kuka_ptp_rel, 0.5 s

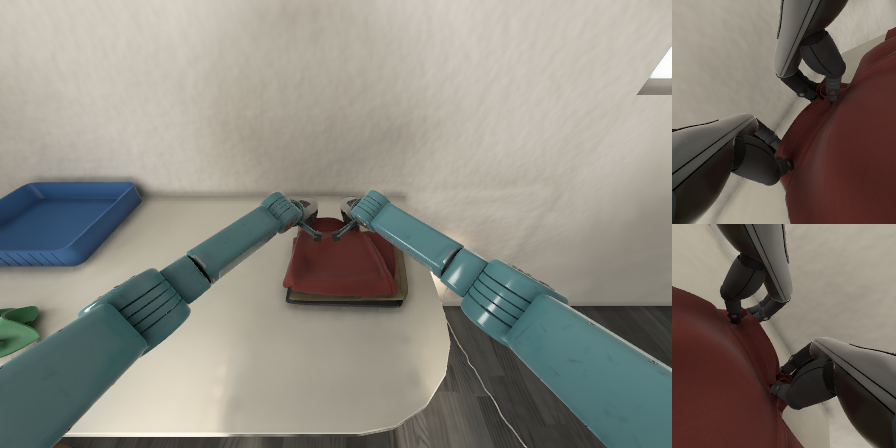R joints 67 3 -62 49 20 -46 31, 705 -44 56, 24 -7 -97, 93 31 21, 0, tips 19 44 123, 22 59 126, 4 53 124. L joints 64 9 -58 55 23 -45 27, 704 79 53, 24 4 -97, -93 31 -22, 0, tips 15 -48 121, 19 -62 126, 3 -57 125. Torso joints 298. Base. Head 0 42. Camera 155 0 560, 74 0 -67, 0 -100 0

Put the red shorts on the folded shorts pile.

R: PTP_REL {A1 0.13, A2 -0.05, A3 0.05, A4 -0.35, A5 0.19, A6 0.21, A7 -0.24}
R: GRIP(18.0)
R: SET_thumb({thumb_x -3.3, thumb_y -22.7, thumb_z 4.4})
R: SET_index({index_x 0.0, index_y 13.4, index_z 3.0})
R: SET_middle({middle_x -0.1, middle_y 9.0, middle_z 2.0})
L: PTP_REL {A1 0.32, A2 -0.37, A3 0.05, A4 -1.04, A5 0.30, A6 0.48, A7 -0.45}
L: GRIP(19.2)
L: SET_thumb({thumb_x -1.6, thumb_y 23.5, thumb_z 4.4})
L: SET_index({index_x 1.3, index_y -10.4, index_z 3.0})
L: SET_middle({middle_x 0.2, middle_y -7.9, middle_z 2.9})
